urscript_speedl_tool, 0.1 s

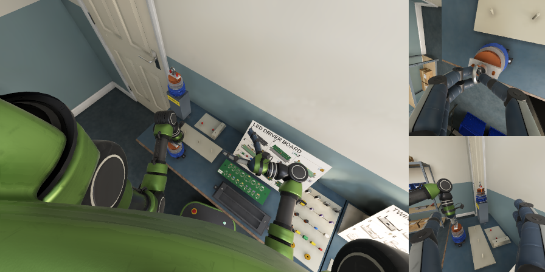R 139 627 295, -62 0 78, 78 0 62, 126, tips 0 -75 146, 12 74 147, -12 74 147. L -181 840 410, -32 92 22, 79 39 -48, 7, tips 0 12 144, 12 -13 146, -12 -10 144. Camera 1025, 0 89 46, 100 0 0

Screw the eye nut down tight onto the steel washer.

speedl(in_tool([0.000, 0.000, 0.000, 0.00, 0.00, 0.00]), a=5) # right
rq_move(0) # right
set_thumb([0.000, 0.000, 0.000]) # right
set_index([0.000, 0.000, 0.000]) # right
set_middle([0.000, 0.000, 0.000]) # right
speedl(in_tool([-0.012, -0.012, -0.001, 0.30, 0.93, 1.77]), a=5) # left
rq_move(251) # left
set_thumb([0.000, 0.011, 0.012]) # left
set_index([0.000, 0.000, 0.000]) # left
set_middle([0.000, 0.000, 0.000]) # left
